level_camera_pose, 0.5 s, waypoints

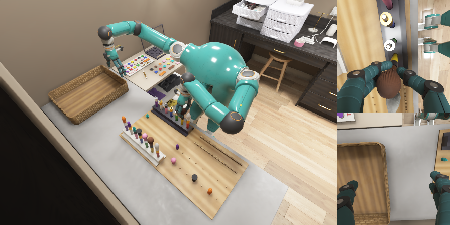R -348 690 941, 0 100 0, 74 0 -67, 126, tips 0 -75 146, 12 74 147, -12 74 147. L 65 811 677, -6 100 -8, 78 10 61, 9, tips 0 13 144, 12 -11 146, -12 -16 146. Base. Camera 955, -2 76 64, 100 2 0
R413672485500600500574500433126t500500500i500500500m500500500 L516703419494600492578510561009t500500500i500500500m500500500 B500500500

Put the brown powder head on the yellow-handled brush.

L515709419498600497572504569045t500519501i500480501m500485501
